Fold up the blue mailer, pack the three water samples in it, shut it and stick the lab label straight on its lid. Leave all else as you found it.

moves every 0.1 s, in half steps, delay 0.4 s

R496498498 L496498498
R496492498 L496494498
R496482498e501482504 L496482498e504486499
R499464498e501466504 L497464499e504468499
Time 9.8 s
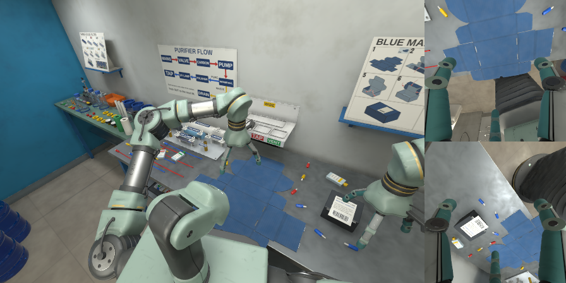C536 R598628325500600500404500527142t500418647i571541647m429541647e614579257 L512620389500600500596500473142t500582647i571459647m429459647e442572383

R499444498e499448503 L499444498e504450499
R499430498e497436502 L498430497e505438497
R496432498e498436504 L498432497e505438497
R496434498e498438504 L496434498e503440498
R496440498e501442504 L497442499e504446499
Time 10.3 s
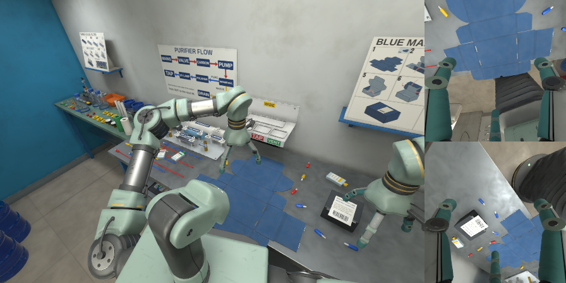C536 R598626325500600500404500527142t500418647i571541647m429541647e614577257 L512618389500600500596500473142t500582647i571459647m429459647e442570383

R499442498e499442503 L497442499e506446501
R499442498e499442503 L497442499e504446502
R499440498e501442504 L498442497e504444502
R496446498e503446505 L498448497e503448505
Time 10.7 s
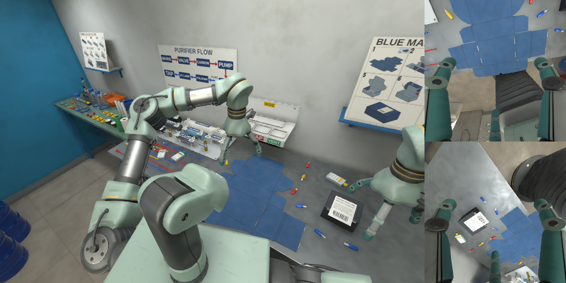C536 R598617325500600500404500527142t500418647i571541647m429541647e613568257 L512609388500600500596500473142t500582647i571459647m429459647e442560383

R496460498e505458504 L496460498e502460506
Re505476504
hold
hold
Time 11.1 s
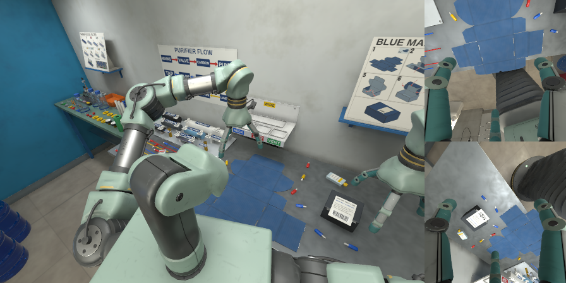C536 R598607325500600500404500527142t500418647i571541647m429541647e613559257 L512599389500600500596500473142t500582647i571459647m429459647e442552383

hold
L498496497
hold
hold
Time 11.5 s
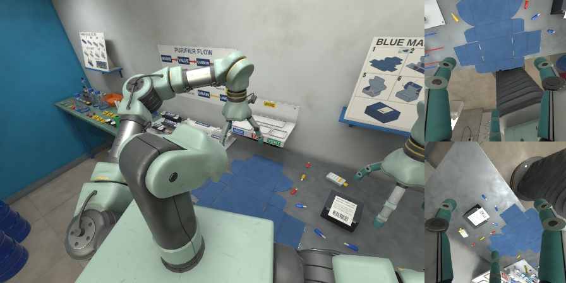C536 R598603325500600500404500527142t500418647i571541647m429541647e614554257 L512595389500600500596500473142t500582647i571459647m429459647e442546384

B499502497
B496510485
B492522468
R489492495 B488533451
B486542440
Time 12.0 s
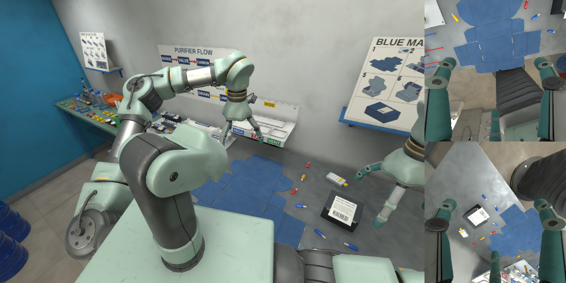C536 R598603325500600500404500527142t500418647i571541647m429541647e614554257 L512595389500600500596500473142t500582647i571459647m429459647e442546383

B484546434
B484546434
B486542439
B489535449
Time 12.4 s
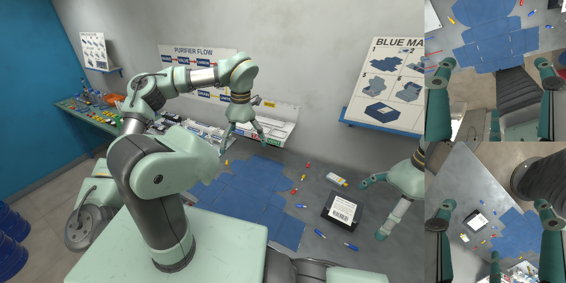C536 R594603314499600500406499535142t500418647i571541647m429541647e603554245 L514595385499600500594501465142t500582647i571459647m429459647e442546386

B492524463
B496512481
hold
hold
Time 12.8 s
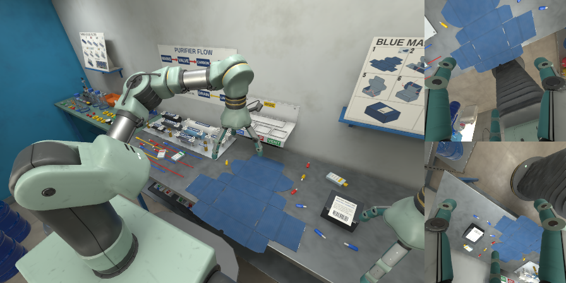C536 R575602291500600500415500552142t500418647i571541647m429541647e574554222 L510594375500600500585500448142t500582647i571459647m429459647e443546390

hold
hold
hold
hold
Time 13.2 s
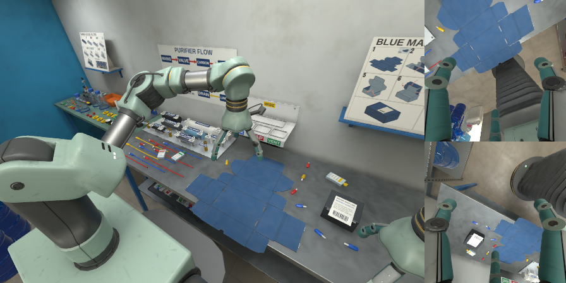C536 R570602284500600500418500558142t500418647i571541647m429541647e562554215 L510595373500600500582500442142t500582647i571459647m429459647e444547392

hold
hold
hold
hold
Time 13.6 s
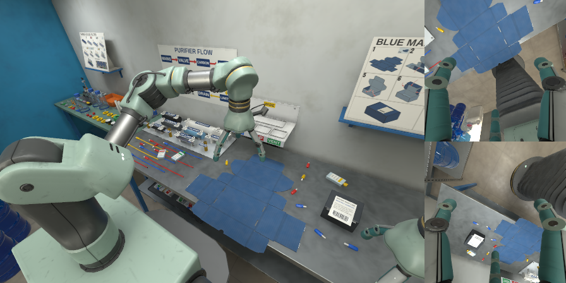C536 R571603284500600500418500558142t500418647i571541647m429541647e562554214 L511594373499600500582501442142t500582647i571459647m429459647e444546392

hold
hold
hold
hold
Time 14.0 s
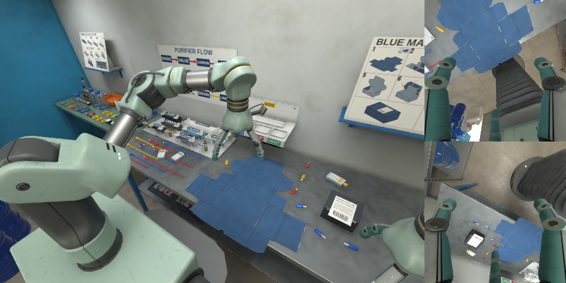C536 R571603284500600500418500558142t500418647i571541647m429541647e562554215 L511594373500600500582500442142t500582647i571459647m429459647e444546392

Rt500509504i496498502m504498502
Rt500540510i480490508m519488508
Rt500572506i458480510m540476510
Rt500594487i447474506m551470506
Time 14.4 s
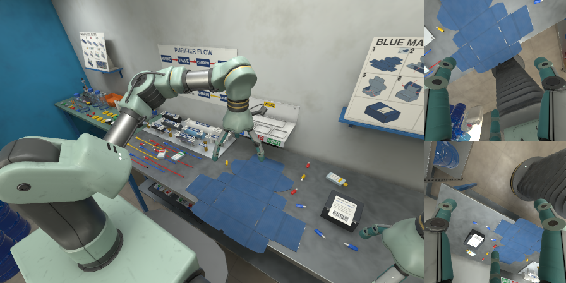C536 R570602284500600500418500558142t500418647i571541647m429541647e562554215 L511594373500600500582500442142t500582647i571459647m429459647e444546392

Rt500580473i461481503m537478503
Rt500548476
Ri493497500m506496500
Rt500502498i496497498m504498498
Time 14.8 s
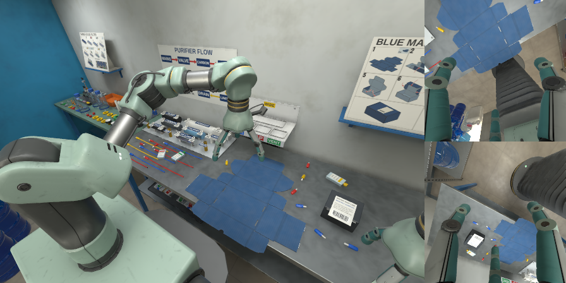C536 R571603284500600500418500558101t500453657i555533653m444532653e562554215 L511594373500600500582500442142t500582647i571459647m429459647e444546392

Rt500491507i494495489m507497489
Rt500479512i495493472m507497472
Rt500472514i503497457m501500461
Rt500479508i507501462m495503466
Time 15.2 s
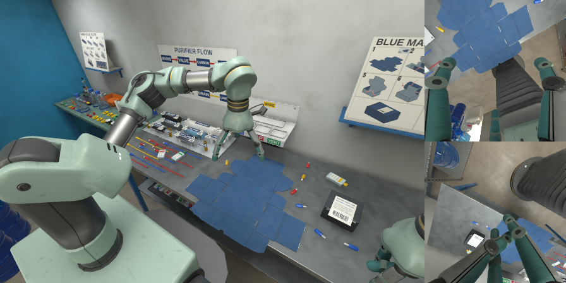C536 R571603284500600500418500558036t500531632i518515657m480511657e562554215 L511594373500600500582500442142t500582647i571459647m429459647e444546392

Rt500481508i504503478
Rt500490503i502503490
Rt500496501i502501497m497502497
Rm498501496 Lt500504498i503498498m497498498
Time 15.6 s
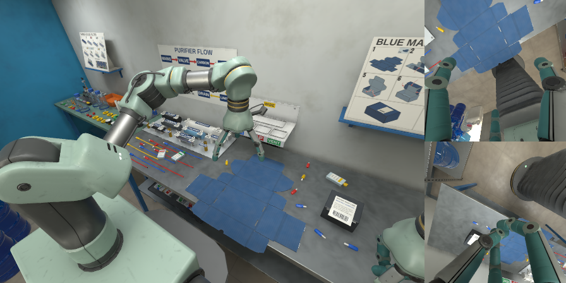C536 R571603284500600500418500558015t500520638i512506634m488505634e562554215 L511594373500600500582500442142t500582647i571459647m429459647e444546392

Rm499501496 Lt500514493i512493493m488493493
Lt500513493
hold
hold
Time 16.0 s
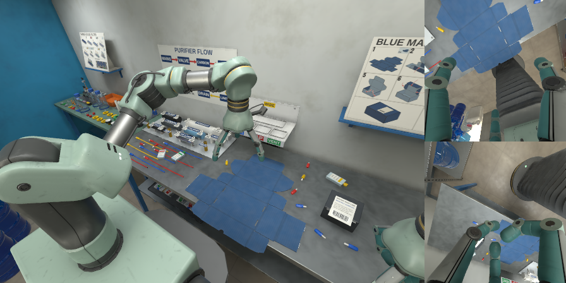C536 R571603284500600500418500558008t500501646i515509610m485509612e562554215 L511594373500600500582500442142t500582647i571459647m429459647e444546392

hold
hold
hold
hold
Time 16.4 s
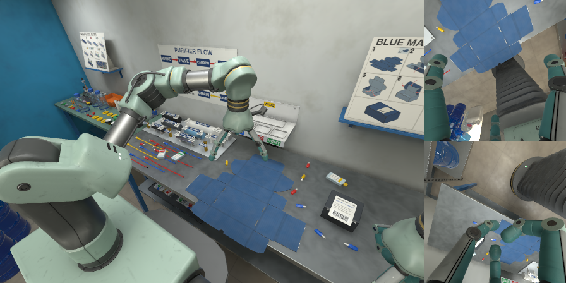C536 R571603284500600500418500558010t500500647i517509608m483510608e562554215 L511594373500600500582500442142t500594640i581453641m419453641e444546392

hold
hold
hold
L494496499
L493496497
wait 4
R497498499
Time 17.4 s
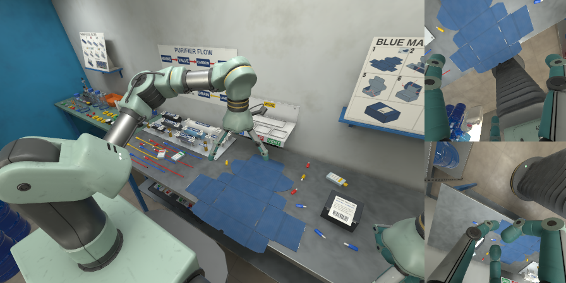C536 R571603284500600500418500558010t500500647i517509608m483510608e562554215 L511594373500600500582500442142t500596639i583452640m417452640e444546392

R501500497501500502500
R504504495504502502500
R510510493506504505500
R514516493508506509500
R522524492512506514500e510546483
R527534493516506516500e512558482
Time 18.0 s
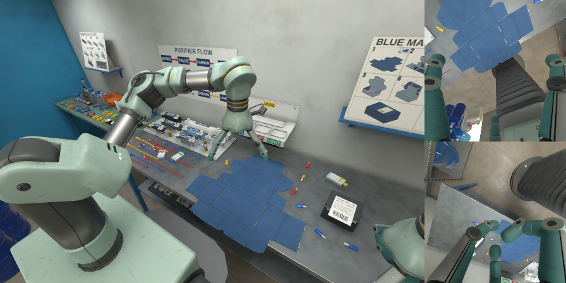C536 R571603284500600500418499558010t500500647i517509608m483510608e562554215 L511594373500600500582500442142t500596639i583452640m417452640e443546392

R529544497518506519500
R532554500519504521500
R532564507520502522500
R529574517520500525500
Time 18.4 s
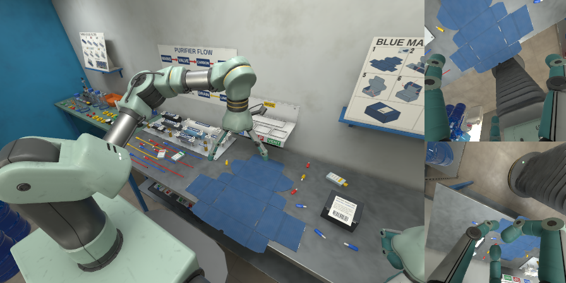C536 R574606283494600505420492560010t500500647i517509608m483510608e564559212 L511594373500600500582500442142t500596639i583452640m417452640e443546392

R525582529521498527500e531608517 L496498501
R518590544519494528500e533620531
R510596561521490527500e538624549
R503600578518484526500e538622566
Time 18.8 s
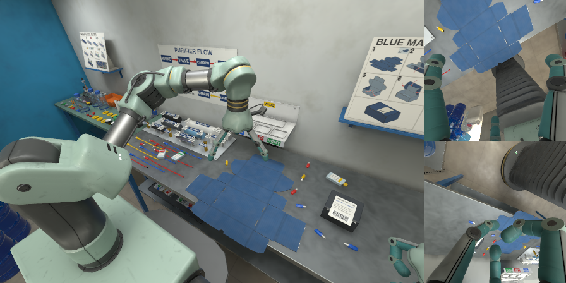C536 R579614284483597516423477560010t500500647i517509608m483510608e566572209 L511594373500600500582500442142t500596639i583452640m417452640e443546392

R493600595517478525500e540616589
R483594613515472521500e541602608
R474586627511468516500e540588628
R465576636510464510500e536570640
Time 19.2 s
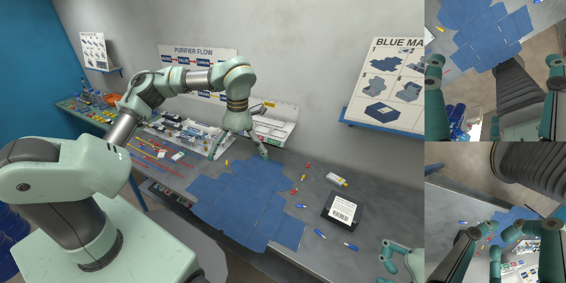C536 R582628291468591526427459554010t500500647i517509608m483510608e571589213 L511594373500600500582500442142t500596639i583452640m417452640e443546392

R457566642506462505500e531552651
R451554641504458502500e526530657
R450542639502458496500e520510659
R450530632500458490500e512494659
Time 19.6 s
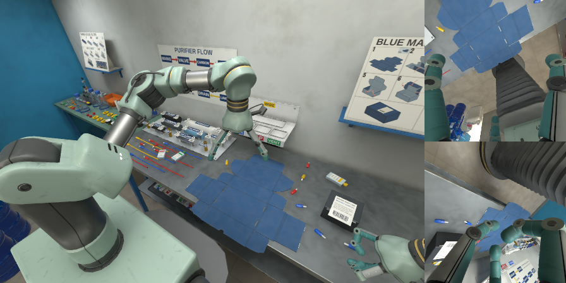C536 R580642305454585527426447542010t500500647i517509608m483510608e577605227 L511594373500600500582500442142t500596639i583452640m417452640e443546392

R453520625499458484500e505478655
R457510614495458479500e497466650
R462502604495460475500e491454642
R469494592493464473500e486444631
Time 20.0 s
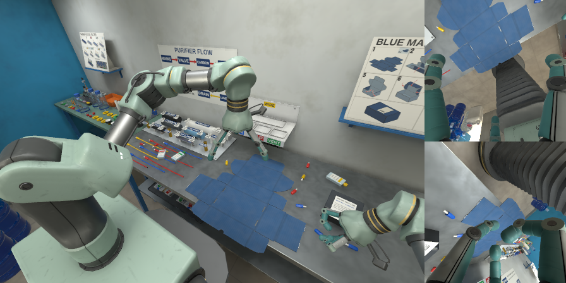C536 R574652327447583519421444524010t500500647i517509608m483510608e581612250 L511594373500600500582500442142t500596639i583452640m417452640e443546392

R478488581495468472500e481444617
R486484571495472472500e478442605
R492482559496474473500e476446589
R495480549495478475500e475452576
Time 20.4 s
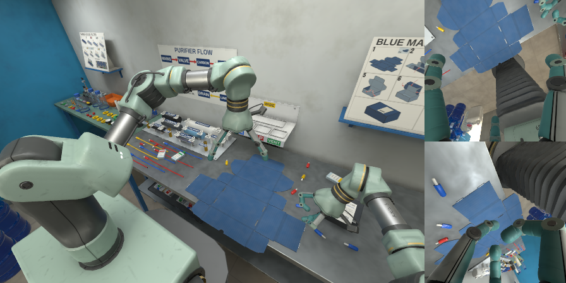C536 R567655347453588504412453503010t500500647i517509608m483510608e582608273 L511594373500600500582500442142t500596639i583452640m417452640e443546392

R497480538497482478500e478456564
R499480530498488482500
R498486521498490487500
R499488513
